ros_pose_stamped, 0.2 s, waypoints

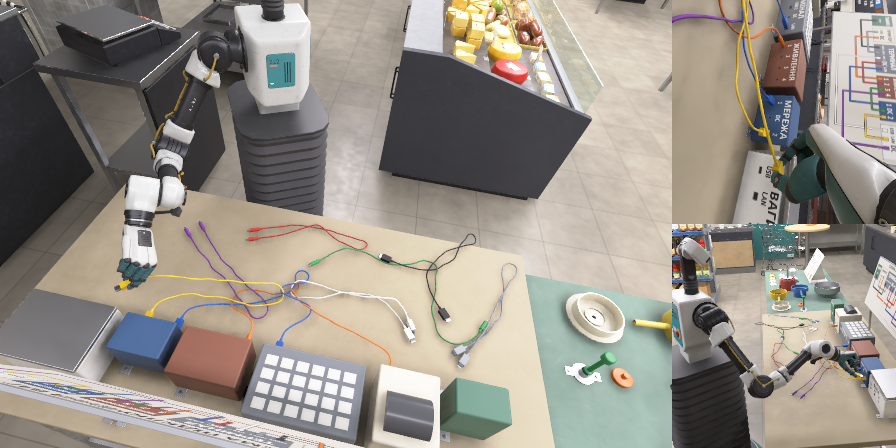R 549 -500 115, 28 -65 -71, 92 40 0, 3, tips 18 34 124, 16 59 126, 6 45 62, -10 43 56, -22 42 51. Base. Camera 1145 -221 910, -61 26 -75, 32 95 7
pose: {position: {x: 0.5490, y: -0.5005, z: 0.1148}, orientation: {x: 0.507, y: 0.772, z: -0.212, w: 0.319}}
gripper: {position: 0.0033}
thumb: {thumb_x: 0.0178, thumb_y: 0.0339, thumb_z: 0.1238}
index: {index_x: 0.0161, index_y: 0.0594, index_z: 0.1257}
middle: {middle_x: 0.0063, middle_y: 0.0450, middle_z: 0.0623}
ring: {ring_x: -0.0102, ring_y: 0.0427, ring_z: 0.0561}
little: {little_x: -0.0221, little_y: 0.0416, little_z: 0.0505}
base: {forward: 0.0000, left: 0.0000, turn_left: 0.000}

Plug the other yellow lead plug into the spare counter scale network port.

pose: {position: {x: 0.5358, y: -0.5283, z: 0.1044}, orientation: {x: 0.440, y: 0.814, z: -0.180, w: 0.334}}
gripper: {position: 0.0000}
thumb: {thumb_x: 0.0204, thumb_y: 0.0615, thumb_z: 0.1116}
index: {index_x: 0.0211, index_y: 0.0317, index_z: 0.1118}
middle: {middle_x: 0.0063, middle_y: 0.0451, middle_z: 0.0623}
ring: {ring_x: -0.0105, ring_y: 0.0420, ring_z: 0.0569}
little: {little_x: -0.0218, little_y: 0.0416, little_z: 0.0504}
base: {forward: 0.0000, left: -0.0001, turn_left: 0.000}
